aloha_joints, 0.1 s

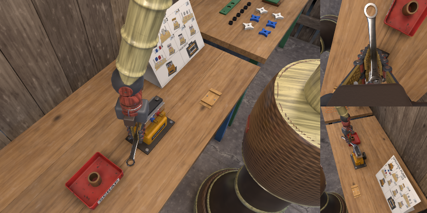R joints -14 48 7 107 -1 17 -83, 558 126 184, 0 -1 -100, 99 13 0, 17. Torso joints 456. Camera 354 503 902, 18 -58 -80, -96 -29 0
[-0.236, 0.844, 0.127, 1.872, -0.021, 0.293, -1.449, 0.13, 0.456]

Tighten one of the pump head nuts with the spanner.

[-0.228, 0.861, 0.118, 1.833, 0.006, 0.317, -1.308, 0.00, 0.456]
